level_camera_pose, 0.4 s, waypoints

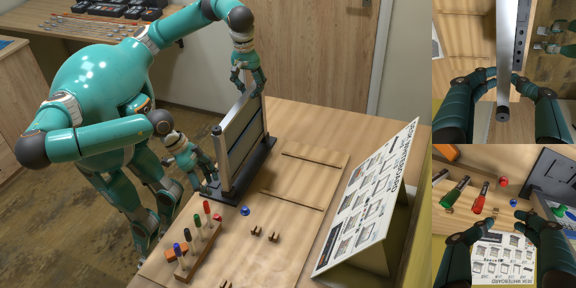R -132 811 774, 40 91 -9, 15 3 99, 34, tips 0 -26 146, 12 25 147, -12 25 147. L 6 699 1042, 1 100 -1, -87 2 49, 17, tips 0 17 144, 12 -17 145, -12 -17 146. Base. Camera 980, -9 65 75, 99 14 0
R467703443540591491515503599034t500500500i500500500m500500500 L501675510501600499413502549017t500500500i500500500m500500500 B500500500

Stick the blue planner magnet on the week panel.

R481705439517598507532488594034 L502677510501600501413500549002t500471485i500522490m500525489
